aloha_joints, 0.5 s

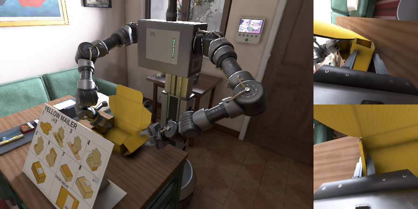R joints 81 0 -134 61 -67 49 -32, 428 -136 32, -65 0 -76, 1 100 0, 9. L joints 65 47 -110 104 -16 13 -42, 418 122 57, -3 -82 -58, -1 58 -82, 48. Torso joints 816. Base. Camera 997 584 629, -73 -51 -46, -58 81 4
[1.143, 0.815, -1.919, 1.815, -0.276, 0.234, -0.730, 0.44, 1.421, 0.003, -2.344, 1.058, -1.174, 0.854, -0.560, 0.08, 0.816, 0.000, 0.000, 0.000]

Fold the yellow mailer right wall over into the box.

[1.358, 0.542, -1.942, 1.680, -0.667, 0.423, -0.409, 0.40, 1.401, -0.022, -2.369, 1.020, -1.166, 0.883, -0.579, 0.05, 0.815, 0.000, 0.000, 0.000]
